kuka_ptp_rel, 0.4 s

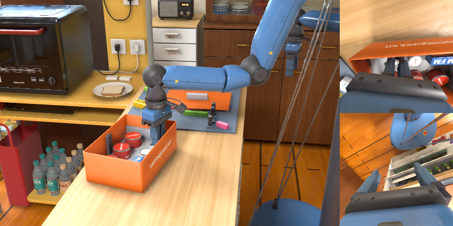R joints 1 -50 144 0 -94 -1, 145 -217 120, 0 0 -100, 0 100 0, 94. L joints 37 14 85 0 -99 -48, 435 481 65, 0 -1 -100, 20 98 -1, 13. Torso joints 794. Base. Camera -119 1525 707, 40 -82 -42, -90 -43 -3

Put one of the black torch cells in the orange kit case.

L: PTP_REL {A1 0.02, A2 0.00, A3 -1.78, A4 0.00, A5 1.79, A6 -0.03}
L: GRIP(6.5)
